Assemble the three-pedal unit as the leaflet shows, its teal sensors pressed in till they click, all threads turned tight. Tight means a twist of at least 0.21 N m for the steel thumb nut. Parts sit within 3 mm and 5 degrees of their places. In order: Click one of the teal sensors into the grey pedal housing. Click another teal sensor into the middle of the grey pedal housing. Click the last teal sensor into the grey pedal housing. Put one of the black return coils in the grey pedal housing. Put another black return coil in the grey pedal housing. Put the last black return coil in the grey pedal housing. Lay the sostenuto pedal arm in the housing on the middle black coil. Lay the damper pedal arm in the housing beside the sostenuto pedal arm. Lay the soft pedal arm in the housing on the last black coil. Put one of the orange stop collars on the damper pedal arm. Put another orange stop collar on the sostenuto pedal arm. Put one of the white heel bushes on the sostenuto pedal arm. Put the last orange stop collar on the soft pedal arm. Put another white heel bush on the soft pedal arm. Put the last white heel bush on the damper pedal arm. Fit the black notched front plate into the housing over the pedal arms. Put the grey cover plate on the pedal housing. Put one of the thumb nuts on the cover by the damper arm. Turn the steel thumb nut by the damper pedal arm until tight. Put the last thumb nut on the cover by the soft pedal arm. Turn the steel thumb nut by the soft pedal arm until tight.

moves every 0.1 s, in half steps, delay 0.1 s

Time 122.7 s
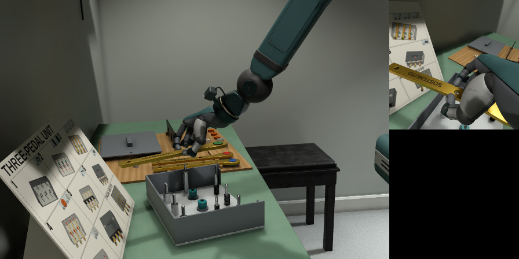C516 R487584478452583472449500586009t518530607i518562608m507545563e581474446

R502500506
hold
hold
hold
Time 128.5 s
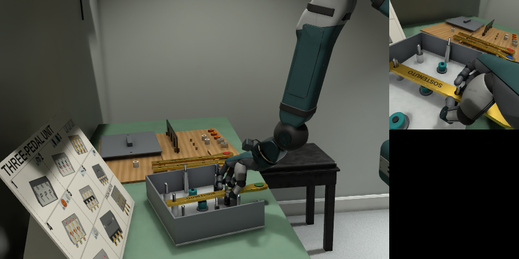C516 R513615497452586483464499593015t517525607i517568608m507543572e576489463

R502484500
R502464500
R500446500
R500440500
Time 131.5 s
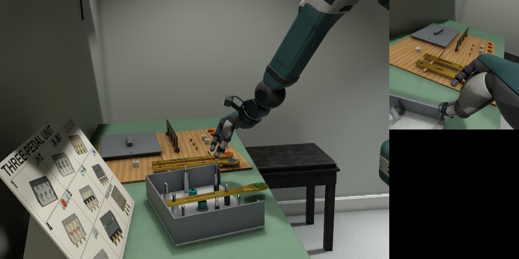C516 R511598539450586491483500599023t515520624i515573625m507544574e585488473

R501508614502512500500t500507499i500493499m500500499
R499510612500510500500t500503500i500497500m499500500
R501514608500510500500t501510498i501491498m500500498
R502528584502508500500t500499500i500503500m500500501
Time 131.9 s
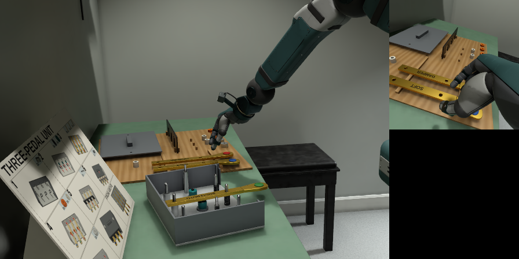C516 R510600561450587495491500600017t515524624i516568625m506544573e585500482

R504536556i499504501
R502528528
hold
hold
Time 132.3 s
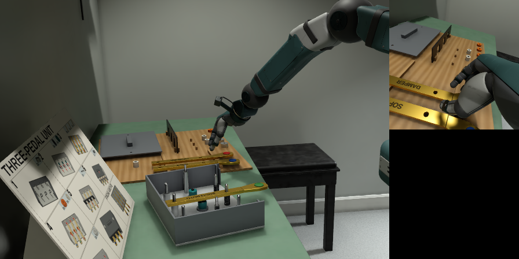C516 R510606574450587497494500600019t515523624i515571625m506543574e584513488

hold
R486508503
R468516506500498500500
R454528507500496500500
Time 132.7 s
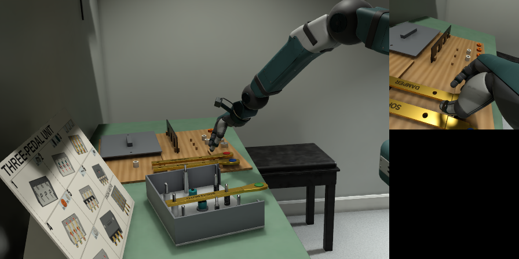C516 R509607574450587497494500600020t515523624i515571626m506543574e584514488

R452532509500496500500
R464536506
R480536503
R494524500
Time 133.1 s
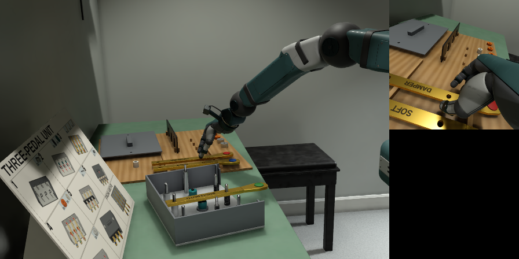C516 R500614576450587495491501600020t515523624i515571626m506543574e580529489

hold
hold
R500500500500500500500t500505501i500494500
R500500500
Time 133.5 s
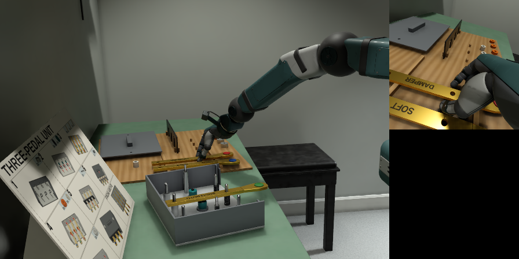C516 R500616576450587495491500600018t515523624i515570626m506543574e580531489

Rt500505500i500493500
Rt500506500i501493500
Rt500506500i501493500
Ri500499500
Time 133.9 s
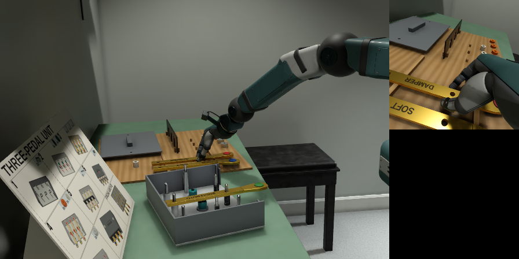C516 R500616576450587495491500600010t515529625i515564626m506543574e580531489

Rt500506498i501492497m500500499
Rt501512496i502485495m500500497
Rt501518493i503479492
Ri503481493m500500497
Rt502519493i503481493m500500497
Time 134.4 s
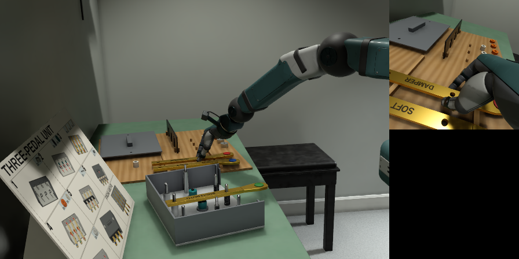C516 R500616576450587495491500600007t515530624i515561625m507544571e580531489

Rt502519494m500500497
Rm500500497
R500494500
R500476500m500500497
R502456500
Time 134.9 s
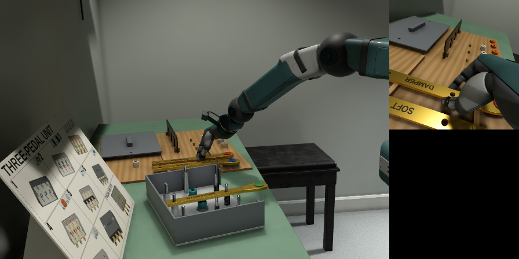C516 R499616576450587495491500600007t515530624i515561625m507544568e580529489

R502444500
R502446500m500500497
R500466500
hold
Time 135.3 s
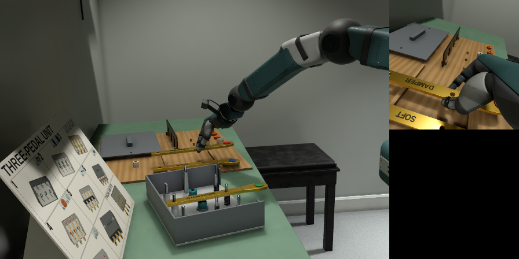C516 R500607576450587495491500600007t515530624i515561625m507544565e581523488

R500498500m500501499
hold
B499500501
B490500506
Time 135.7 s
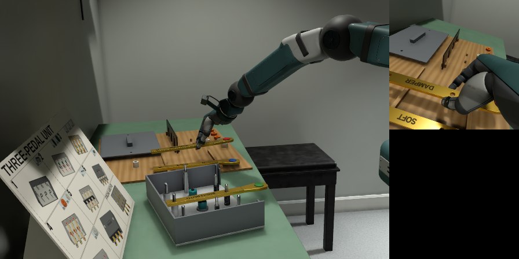C516 R500605576450587495491500600008t515530624i515561625m507545563e581522488

B476500515
B464500519
B463500516
B473500510
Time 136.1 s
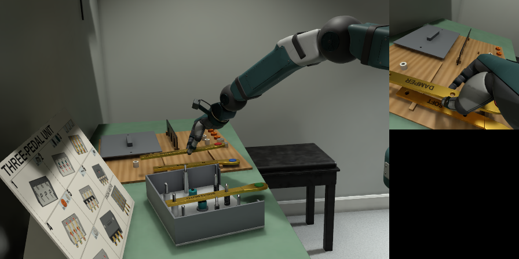C516 R490605557451587493486500599008t515530624i515561625m507545563e576522472

hold
R500504504500500500500
hold
hold
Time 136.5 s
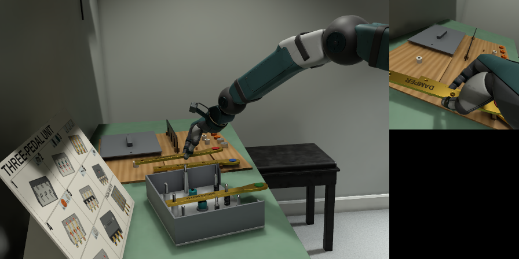C516 R490605553451587492485500599008t515530624i515561625m507545563e577522470

hold
hold
hold
hold
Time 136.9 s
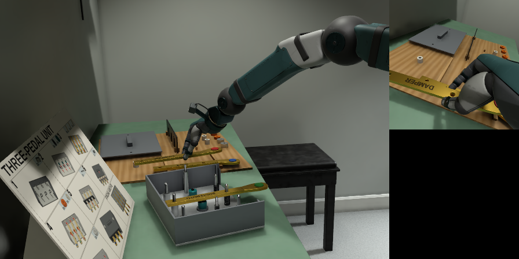C516 R489605552451587492485500599008t515530624i515561625m507545563e576522470

hold
hold
R507478488
R514460473500498500500
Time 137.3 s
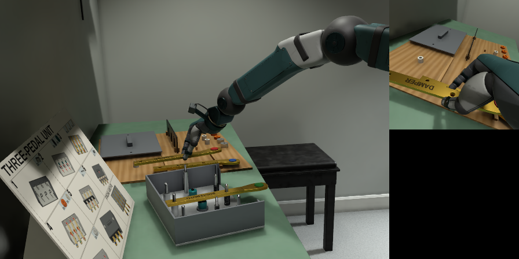C516 R489605552451587492484500599008t515530624i515561625m507545563e576522470

R527454448
R537466427500496498500
R543474415500494498500
R544476411500494498500
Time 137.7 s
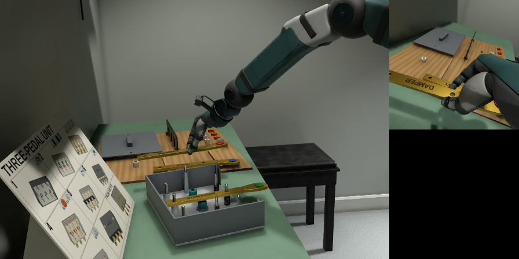C516 R494598542451587492483500599008t515530624i515561625m507545563e579506465

R544480411500494498500
R542484413500492498500
R537500419
R532516432500494498500
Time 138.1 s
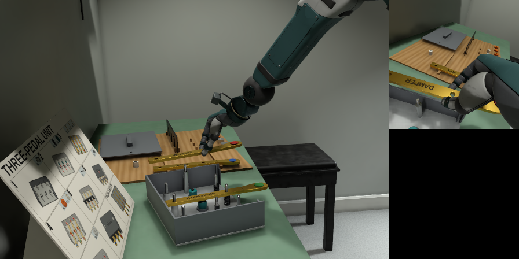C516 R505594523452587490478499598008t515530624i515561625m507545563e584487456

R519534455t503519494
R510540473
R503530488
hold
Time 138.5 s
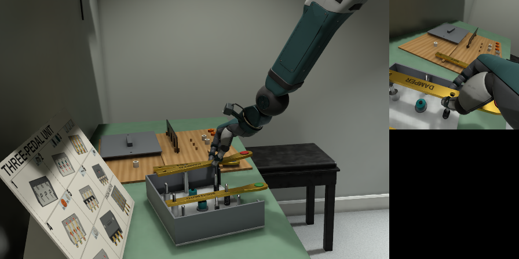C516 R509599515453587489476499597008t516530624i515561625m507545563e584487455

R500500498
hold
hold
hold
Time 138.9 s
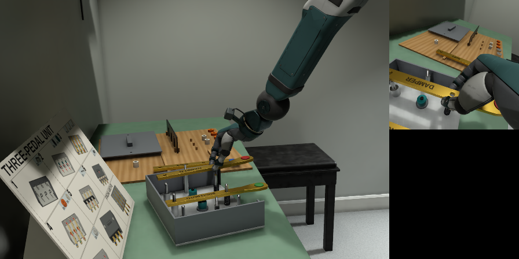C516 R509601514453587489476499597008t516530624i515561625m507545563e583488455

hold
hold
hold
R500504500502496498500
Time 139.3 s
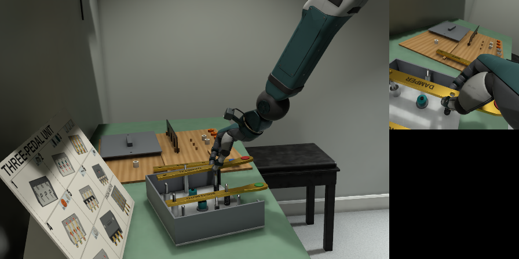C516 R509601514453587489476499597008t516530624i515561625m507545563e583488455

R500508500504494496500
R500512500
R500512500
R500512500
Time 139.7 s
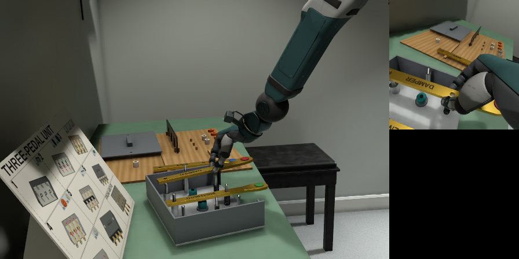C516 R509603514455589489474498596008t516530624i515561625m507545563e582489456

R500512500
hold
hold
hold
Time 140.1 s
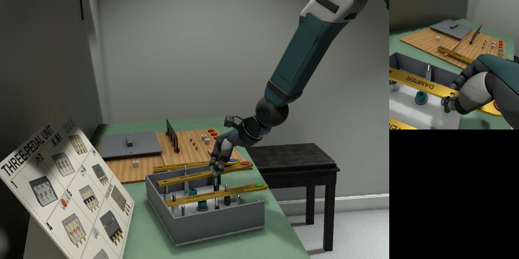C516 R509605514455589489474498596008t516530624i515561625m507545563e582490457

R502508498
R500518500
R500530500
R500532500
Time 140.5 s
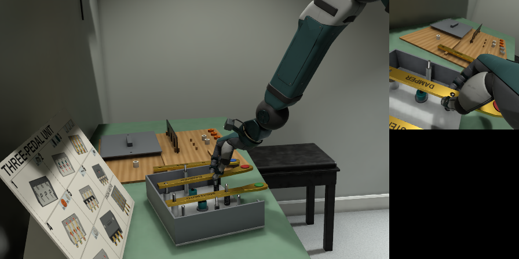C516 R509608514455589489474498596008t516530624i515561625m507545563e581491457

R500524498
R500508500
hold
hold
R500500500t501515496i502486496
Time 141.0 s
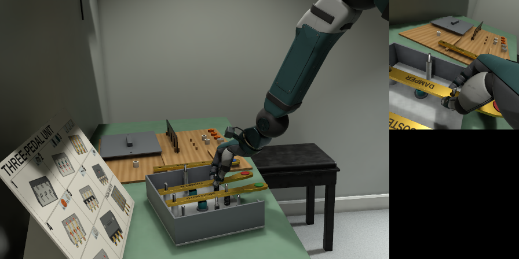C516 R509612514455589489474498596008t516530624i515561625m507545563e580495458

Rt501505499i501495499
Rt500499500i500501500
Rt500497500i500503500
Rt500495500i500504500
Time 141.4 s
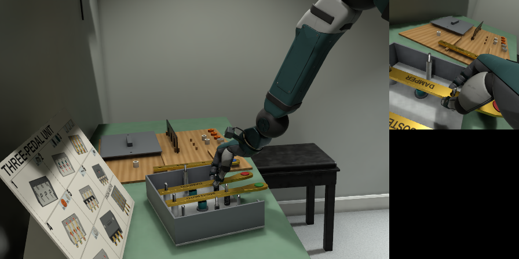C516 R509612514455588489474498596010t516529624i515563626m507545563e580495458

hold
Rt500498500i500503500m500500502
Rm500499506
hold
